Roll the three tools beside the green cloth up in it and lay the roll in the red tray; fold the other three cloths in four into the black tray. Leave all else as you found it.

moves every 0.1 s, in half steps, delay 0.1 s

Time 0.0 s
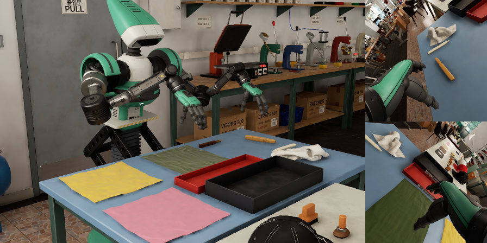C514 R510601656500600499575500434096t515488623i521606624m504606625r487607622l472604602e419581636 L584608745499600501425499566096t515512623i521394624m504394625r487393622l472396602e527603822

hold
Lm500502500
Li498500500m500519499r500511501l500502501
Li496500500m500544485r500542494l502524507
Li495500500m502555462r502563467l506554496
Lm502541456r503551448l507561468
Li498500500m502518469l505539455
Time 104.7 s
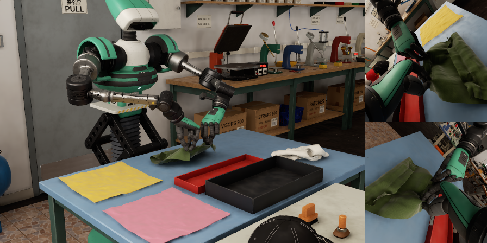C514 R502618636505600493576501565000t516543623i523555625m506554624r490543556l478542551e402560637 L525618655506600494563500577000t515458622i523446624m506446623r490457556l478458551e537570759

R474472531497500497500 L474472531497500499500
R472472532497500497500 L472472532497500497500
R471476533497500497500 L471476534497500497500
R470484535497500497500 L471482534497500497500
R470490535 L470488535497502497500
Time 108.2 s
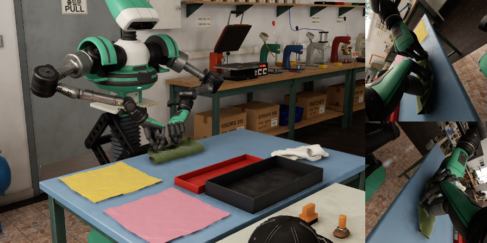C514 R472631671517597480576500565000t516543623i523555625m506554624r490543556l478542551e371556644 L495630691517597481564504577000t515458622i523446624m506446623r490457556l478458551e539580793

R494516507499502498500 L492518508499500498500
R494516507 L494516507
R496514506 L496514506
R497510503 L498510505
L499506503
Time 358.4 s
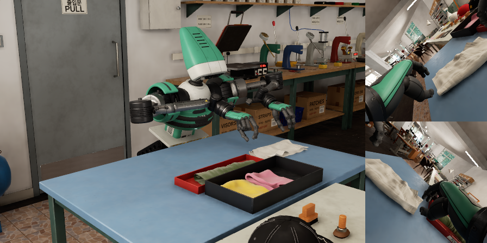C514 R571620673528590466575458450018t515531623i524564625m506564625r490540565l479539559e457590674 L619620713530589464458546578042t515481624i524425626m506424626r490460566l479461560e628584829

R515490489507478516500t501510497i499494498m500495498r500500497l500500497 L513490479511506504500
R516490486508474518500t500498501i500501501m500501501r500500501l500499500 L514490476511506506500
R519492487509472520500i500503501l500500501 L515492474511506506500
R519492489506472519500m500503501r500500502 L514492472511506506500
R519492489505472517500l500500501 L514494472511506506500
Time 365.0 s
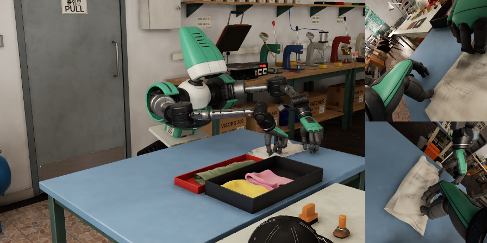C514 R592636663500600500579500562014t515533624i524562626m506561625r490540566l478539560e499596677 L634636679502600491474509596042t515481624i524425626m506424626r490460566l479461560e625586791

R489504490500500500500m501500500
R488504488 Lt503502501
R488504488
R488504488i500500499
R488504488 Lt502502500
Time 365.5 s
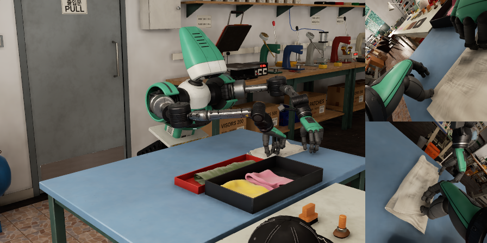C514 R589636661500600500579500562013t515533624i524561626m507562625r490540566l478539560e497597676 L635636679502600491474509596041t515481625i524425626m506424626r490460566l479461560e625586791

R488504488
R490504487m499500500 L500508500
R491506489t499499501i500500501
R489504490
R489504490t499498501 Lt501503501
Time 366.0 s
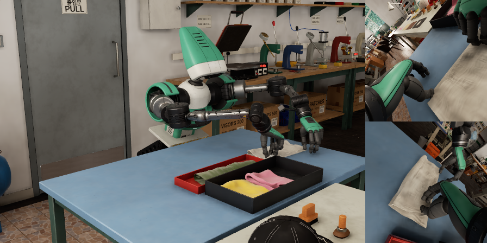C514 R587636658500600500579500562012t515534624i524562626m506562625r490540566l478539560e496597676 L634636679502600491474509596042t516481624i524425626m506424626r490460566l479461560e625586791

R491506491
R495506493t500497500m500499500
Ri500499499
Lt500503500
hold
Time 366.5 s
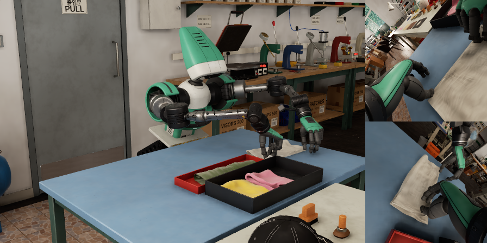C514 R586636657500600500579500562013t515533624i524561625m506561625r490540566l478539560e495597675 L634636679502600491474509596042t516481624i524425626m506424626r490460566l479461560e625586791

Rt500497501
R499502498t500490500i500506500m500507500 L502504499
R499498498t500487500i500508500m500510500 L503498501
R500490500t500487500m501511500 L503488501t499503500
R501480502t500490500m501508500 L501476502500498500500
R502474504i500505500m500505500 L502466504t499500500
R500474504t500495500i500510500m500507500 L502466505500498500500t500498500
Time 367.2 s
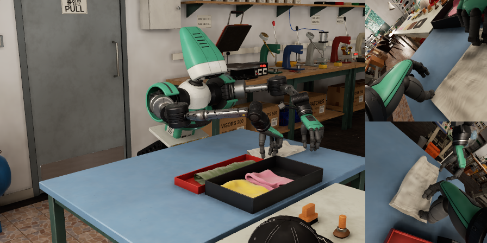C514 R586633657500600500579500562039t515518624i524569625m507574625r490540566l478539560e495596675 L635632679502600492473509596044t515484624i524425626m506424626r490460566l479461560e625584792

R502478505t500495500i500511500m500507500 L509468509500496500500
R507482510500498500500 L512470517503492501500t500498500
R511484519 L518472525503490501500
R516486526500498500500 L523474533503490501500
R518488531500498500500 L526476539504488500500e505482531
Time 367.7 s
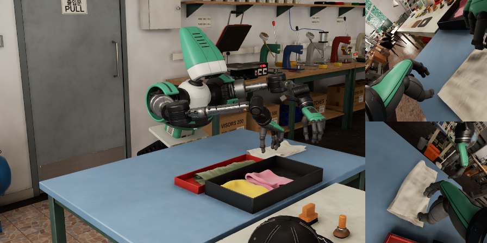C514 R588628661500600500578500562052t515513624i524580625m507581625r490540566l478539560e497594676 L639624684502600493467507594042t515482624i524425626m506424626r490460566l479461560e625582796

R522490536500496500500 L527480543505488502500e504480529
R522492536 L527482543505488502500e505488531
R522494534500498500500 L526486543503488503500
R519500533500498500500 L523490542503486501500
R518502531 L522494540504486500500
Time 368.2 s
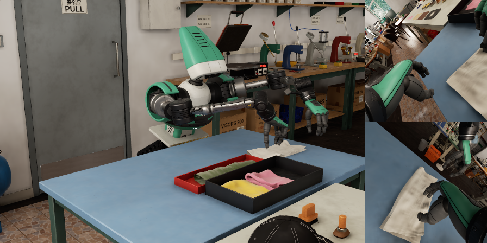C514 R593626670500600500577500564052t515513624i524580625m507581625r490540566l478539560e500593677 L645620696501600496456504590042t515482625i524425626m506424626r490460566l479461560e627579804

R517502529500498500500 L521494539504488500500
R517504528 L518494540503488503500
R516506526500498500500 L516494537503488503500
R512506523 L512496532503490501500
R510506517e504496500 L509500525503492501500
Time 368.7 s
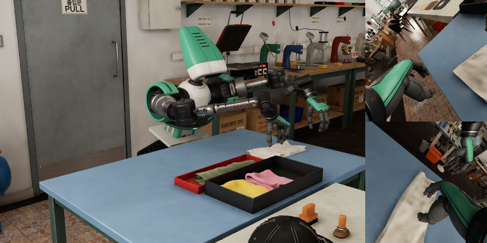C514 R598628676499600500576501565052t515513624i524580625m507581625r490540566l478539560e503594679 L650619705500600499446501584042t515482625i524425626m506424626r490460566l479461560e628579811

R507504512 L507500521503494501500e501494517
R503502507 L506500513
hold
hold
hold
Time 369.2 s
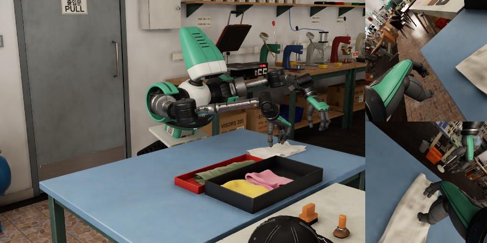C514 R599628678500600500576500565052t515513624i524580625m507581625r490540566l478539560e503593679 L651619708500600500444500583042t515482625i524425626m506424626r490460566l479461560e628578813

hold
R500506500
R499514498
R499520498
R499522498
R499520498502500499500
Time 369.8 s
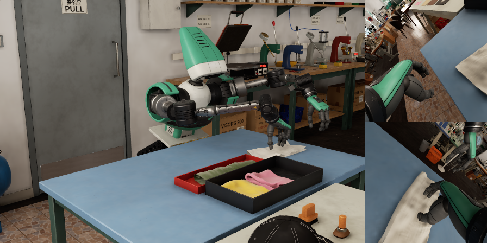C514 R599632678500600500576500565052t515513624i524580625m507581625r490540566l478539560e503595678 L651619708500600500444499583042t515482625i524425626m506424626r490460566l479461560e628578813

R499518498
hold
hold
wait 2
R498500501
R498502501
